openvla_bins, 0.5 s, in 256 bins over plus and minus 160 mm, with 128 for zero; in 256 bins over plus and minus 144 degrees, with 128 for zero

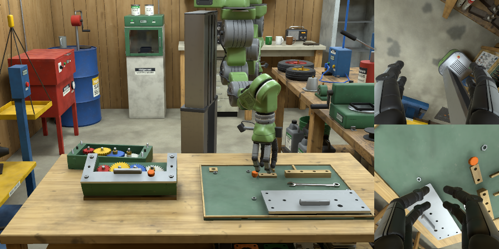R 251 133 1309, 6 95 29, 46 -29 84, 26, tips 18 -21 146, 18 21 147, -18 21 146, -18 -21 146. L 378 -209 2323, 0 95 31, 41 28 -87, 126, tips 18 74 147, 18 -74 147, -18 -74 147, -18 74 147. Base. Camera 1498, 0 -95 -31

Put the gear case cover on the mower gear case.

191 154 78 129 113 125 53 128 128 128 128 128 128 128 128 128 128 128 128 128 128 128 128 128 128 255 128 128 128 128 128 128 128 128 128 128 128 128 128 128 128
